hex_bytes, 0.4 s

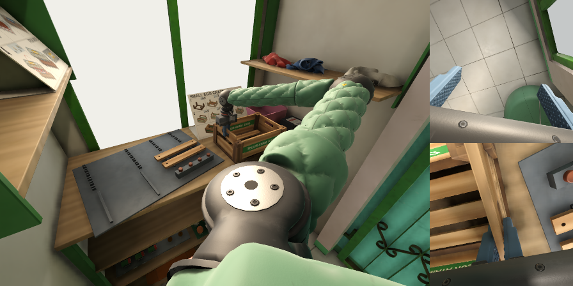R 64 531 872, 1 100 0, -87 1 -49, 8. L -530 607 -407, -11 98 -14, 7 15 99, 110. Base. Head -72 34. Camera 658, 0 56 83, 100 0 0

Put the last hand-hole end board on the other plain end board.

7FB7FE9348018087FFCCA8008008008008008000007FF7FF7FD800800
